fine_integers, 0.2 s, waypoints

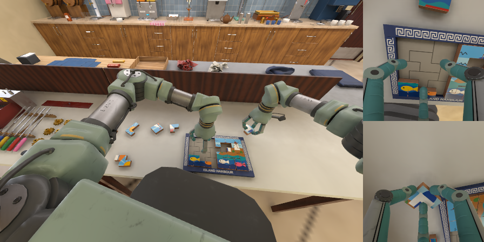R 614 -204 58, 0 0 -100, -87 49 0, 30, tips 0 -23 146, 19 11 146, -20 11 146. L 442 32 57, 1 -1 -100, 76 -65 1, 72, tips 0 44 147, 38 -22 146, -38 -22 146. Base. Head 19 48. Camera 102 25 586, 63 22 -75, 32 -95 0
61351,-20440,5837,15844,-27126,19,2994,0,-2338,14591,1930,1106,14604,-2039,1126,14581,44218,3245,5685,28430,13079,11,7157,0,4387,14670,3781,-2199,14643,-3795,-2175,14625,0,0,0,3284,8395

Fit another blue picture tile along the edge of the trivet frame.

58836,-18095,5835,22043,-22383,8,1495,0,-1402,14236,502,372,13959,-635,354,13892,45356,10676,5755,30905,5482,-46,7202,0,4389,14667,3785,-2204,14641,-3811,-2185,14615,-14,-13,-2,3274,8395
